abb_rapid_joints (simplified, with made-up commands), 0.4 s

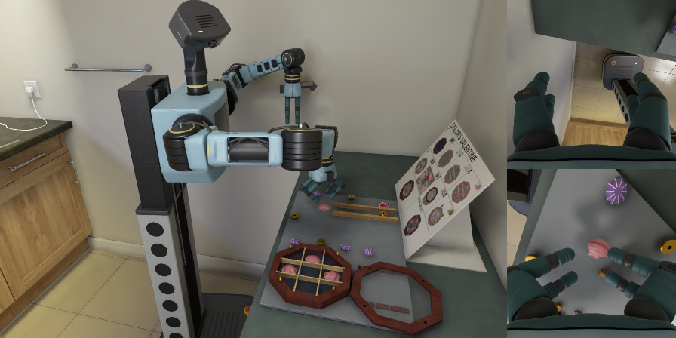R joints 94 12 -106 93 -86 74 -126, 420 20 45, -1 0 -100, 90 44 -1, 38, tips 19 -27 111, 19 27 111, -19 26 111, -19 -27 111. L joints 115 95 -92 130 -76 109 -52, 322 361 221, 0 0 -100, 0 -100 0, 112, tips 19 66 131, 19 -66 131, -19 -66 131, -19 66 131. Torso joints 688. Base. Camera 330 -999 662, -11 89 -44, 99 11 -4
T_ROB_R: MoveAbsJ [93.9,11.9,-106.4,93.4,-86.4,74.1,-125.8], v10, fine, tool0;
T_ROB_R: g_MoveTo 37.9;
T_ROB_R: Set_thumb [18.6,-27.2,111.5];
T_ROB_R: Set_index [18.6,26.9,111.2];
T_ROB_R: Set_middle [-18.6,26.4,111.2];
T_ROB_R: Set_ring [-18.6,-27.1,111.4];
T_ROB_L: MoveAbsJ [115.0,94.6,-91.9,130.1,-76.4,108.8,-52.3], v10, fine, tool0;
T_ROB_L: g_MoveTo 111.7;
T_ROB_L: Set_thumb [18.8,65.8,130.9];
T_ROB_L: Set_index [18.6,-66.0,131.1];
T_ROB_L: Set_middle [-18.6,-66.1,131.1];
T_ROB_L: Set_ring [-18.6,66.2,131.0];
Set_torso [688.3];
Set_base [0.0,0.0,0.0];

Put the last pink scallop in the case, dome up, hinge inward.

T_ROB_R: MoveAbsJ [91.5,6.9,-107.1,89.2,-88.2,73.3,-137.8], v80, fine, tool0;
T_ROB_R: g_MoveTo 37.8;
T_ROB_R: Set_thumb [18.5,-26.8,111.2];
T_ROB_R: Set_index [18.6,26.6,110.9];
T_ROB_R: Set_middle [-18.6,26.7,111.3];
T_ROB_R: Set_ring [-18.6,-27.1,111.3];
T_ROB_L: MoveAbsJ [115.0,94.6,-91.9,130.1,-76.4,108.7,-52.2], v10, fine, tool0;
T_ROB_L: g_MoveTo 111.5;
T_ROB_L: Set_thumb [18.9,65.9,130.9];
T_ROB_L: Set_index [18.6,-65.9,131.8];
T_ROB_L: Set_ring [-18.6,66.1,131.0];
Set_base [0.0,-0.1,0.0];
